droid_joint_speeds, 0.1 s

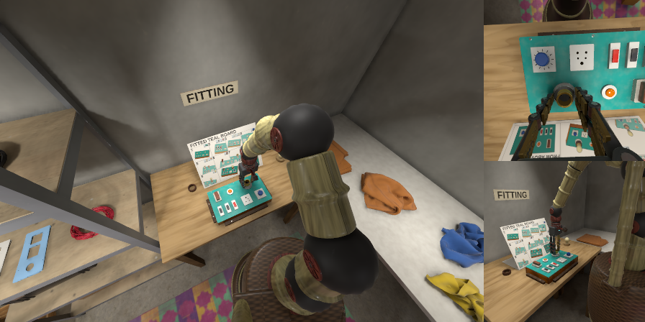R joints -14 11 38 100 0 31 -6, 505 118 91, 0 0 -100, -34 94 0, 48. Torso joints 267. Base. Camera 47 186 914, 59 -5 -80, -8 -100 0

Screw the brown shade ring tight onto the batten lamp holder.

[0.00, 0.00, 0.00, 0.00, 0.00, 0.00, 0.00, 0.63, 0.000, 0.000, 0.000, 0.00]
